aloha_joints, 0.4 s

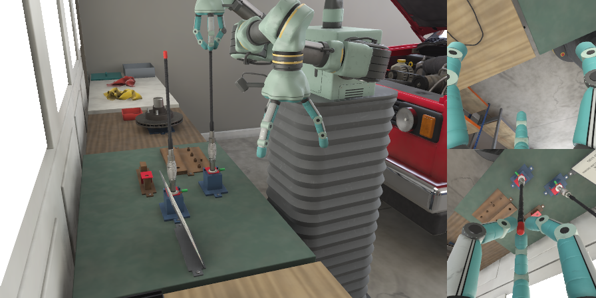R joints 129 19 -95 91 -94 120 -164, 430 -54 491, 0 0 -100, 97 26 0, 13, tips 0 -15 146, 13 7 146, -13 7 146. L joints 100 -11 79 97 -56 -127 48, 444 443 345, 0 0 -100, 0 -100 0, 142, tips 0 82 147, 71 -41 147, -71 -41 147. Torso joints 489. Base. Camera 840 1120 617, -34 -87 -35, -93 36 0
[1.740, -0.199, 1.374, 1.692, -0.975, -2.221, 0.830, 1.00, 0.000, 0.082, 0.147, 0.071, -0.041, 0.147, -0.071, -0.041, 0.147, 2.255, 0.333, -1.663, 1.582, -1.644, 2.101, -2.860, 0.09, 0.000, -0.015, 0.146, 0.013, 0.007, 0.146, -0.013, 0.007, 0.146, 0.489, 0.000, 0.000, 0.000]

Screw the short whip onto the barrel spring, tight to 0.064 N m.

[1.740, -0.199, 1.374, 1.692, -0.975, -2.221, 0.830, 1.00, 0.000, 0.082, 0.147, 0.071, -0.041, 0.147, -0.071, -0.041, 0.147, 2.254, 0.333, -1.663, 1.582, -1.644, 2.103, -2.837, 0.05, 0.000, -0.011, 0.146, 0.009, 0.005, 0.146, -0.010, 0.005, 0.146, 0.489, 0.000, 0.000, 0.000]
